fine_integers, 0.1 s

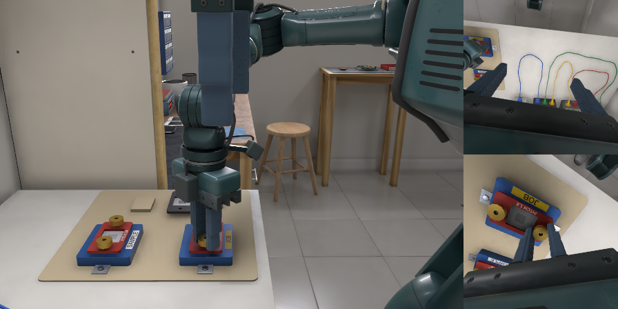R 419 -8 40, 0 1 -100, -75 66 0, 23. L 349 228 314, 0 0 -100, 0 100 0, 110. Base. Camera 302 564 376, 12 -94 -32, -99 -13 0
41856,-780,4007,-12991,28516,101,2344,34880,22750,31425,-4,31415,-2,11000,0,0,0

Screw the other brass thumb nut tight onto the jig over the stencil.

41852,-776,4007,-5704,30799,68,41,34890,22748,31422,-4,31417,-2,11000,2,0,0
